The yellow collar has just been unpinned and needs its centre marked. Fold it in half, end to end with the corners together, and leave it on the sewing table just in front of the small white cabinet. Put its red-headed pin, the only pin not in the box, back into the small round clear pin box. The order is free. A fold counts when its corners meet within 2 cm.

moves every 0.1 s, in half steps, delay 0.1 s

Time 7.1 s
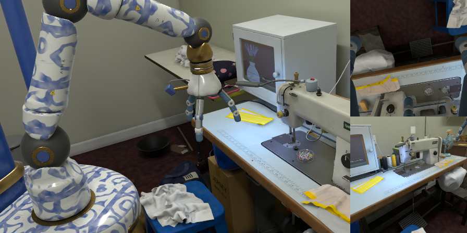C523 R512613492500600500536500593142t500418647i571541647m429541647e446518459

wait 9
R502504503
R516522521500498500500t500506500i495497500m505497500
R529542541500496500500t500512500i490494500m510494500
R538550550500494500500t500511500i490494500m510494500
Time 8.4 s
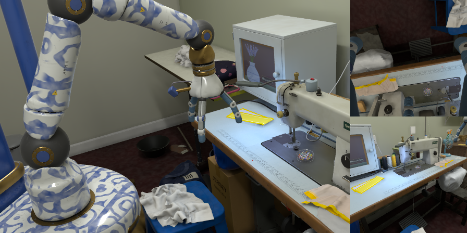C523 R514617495500600500535500594140t500422647i568539647m432539647e449519460

R538550550500494500500t500509499i491495499m509495499
R536550548501494497500t500506500i491495500m509495500
R536552551501494497500t500505500i490495500m510495500
R536552551502494499500t500506500i490494500m510494500
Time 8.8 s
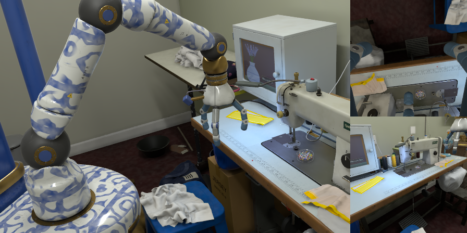C523 R522628506500600499530501595113t500434647i555532647m445532647e461527466

R538550550502494499500t500507500i490494500m510494500
R538550550501494497500t500508500i490494500m510494500
R536550548501494497500t500508500i490494499m510494499
R536550551502494499500t500508500i490494495m510494495
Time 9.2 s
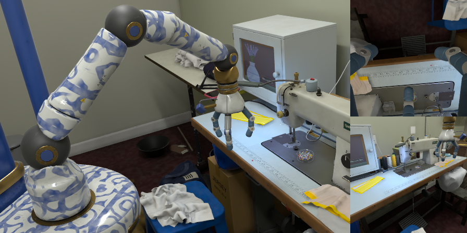C523 R530639518500600499526501597089t500442647i543525647m457525647e472538474

R538550550502494499500t500508500i490494491m510494491
R536550548501494497500t500509500i489494487m511494487
R536552548501494497500t500510496i490494490m510494490
R535552549502494499500t500512492i490494495m510494495
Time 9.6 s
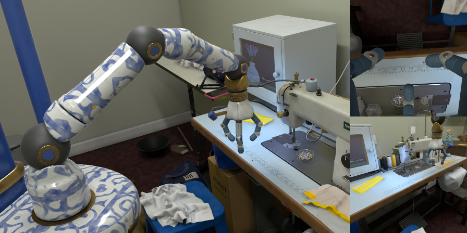C523 R538651529500600500521501598060t500453647i529517636m471517636e480552482

R534554547502494499500t500512489i491495499m509495499
R528560539501494497500t500512490i490495500m510494500
R523564531501494497500t500510493i495497499m505497499
R518558524t500507496i496497499m504498499
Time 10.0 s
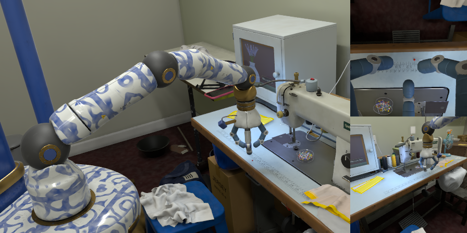C523 R545664538500600500517501599033t500469635i518511633m482511633e486571490

R514546517502496499500t500506499
R506524508t500505500
R501506502t500504500i499500500
Rt500502500
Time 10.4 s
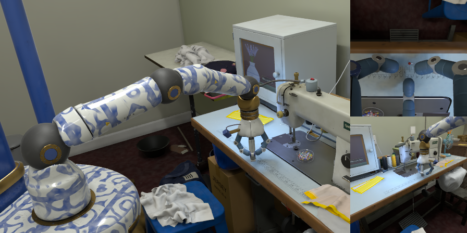C523 R547672542500600500515500599024t500476633i516509632m484509632e487583494

Rt500504499i496498498m504497498
R500500500t500503500i500500501m501500500
R500504500t500503499i497498499m502499499
R498508501t500505497i494496496m506496496
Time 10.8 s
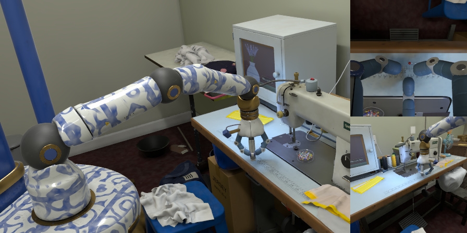C523 R547672542500600500515500599019t500480632i514508632m486508632e487583494

R498510501t500501500i500500499m500500501
R497510499i503502502m497501502
R499508498t500499502i505503503
R500508500
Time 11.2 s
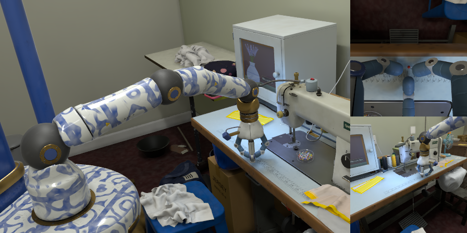C523 R547674542500600500515500599017t500482632i514508632m486508632e487584494

R500510500
R500510500
R500510500
R500510500
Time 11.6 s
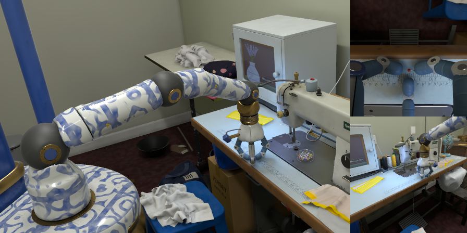C523 R547676542500600500515500599020t500482632i515509632m484508633e487586494

R500510500
R500498500
Rm500501501
hold
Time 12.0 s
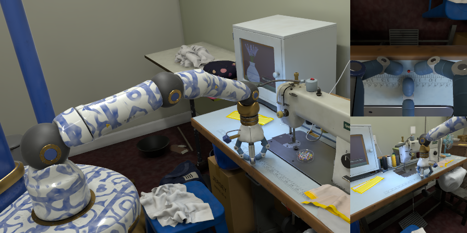C523 R547677542500600500515500599020t500482632i516509632m484508632e487586494

R499500498
hold
hold
Rt500505500i496498500m504497500
R497500499
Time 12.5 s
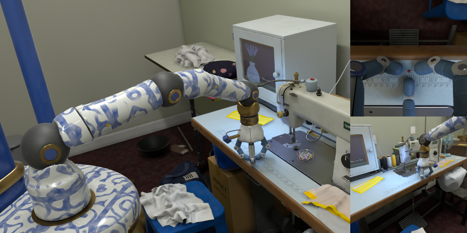C523 R547677542500600500515500599020t500482632i516509632m485509633e487586494

Rt500505500i496498500m504497500
Rt500504500i496498500m504498500
Rt500504500i496498500m505498500
Rt500504500i496497500m504498500
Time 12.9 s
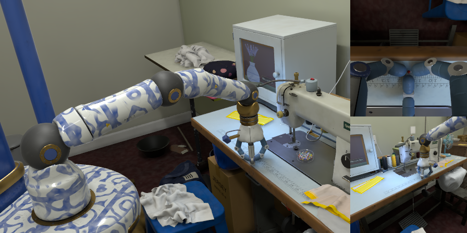C523 R547677542500600500515500599009t500488632i511507632m489506633e487586494

Rt500504500i496497500m504497500
Rt500504500i496497500m504497500
Rt500504500i496498500m504498500
Rt500502498i497499497m503498497
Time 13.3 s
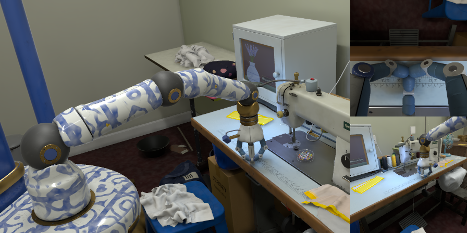C523 R547677542500600500515500599000t500492633i507504633m493504633e487585494

Rt500503497i496498496m504497496
R499494498t500505496i494497495m506496495
R501478497501500497500t500505497
R507464496502500489500
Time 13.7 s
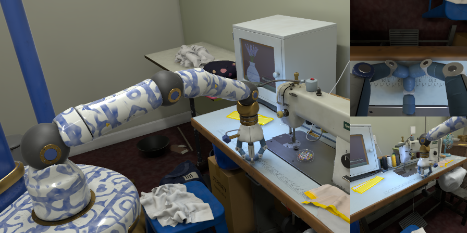C523 R547676541500600500515500599000t500493633i507504632m494504633e487585494

R513458494509500477500t500505497i493496496m507496495
R517458489512500471500t500506496i492496495m508495494
R521464484511500466500i491495494m509495493
R527474480513500465500
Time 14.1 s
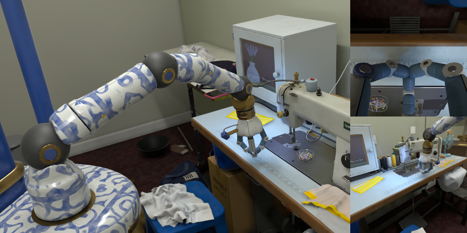C523 R549668540515599506514492599000t500493633i507504633m494504633e485569491

R532486476514500467500t500507495i490494493m510494492
R537494476511500466500
R539498476511500466500t500508494i489494491m512494490
R543500479513500465500
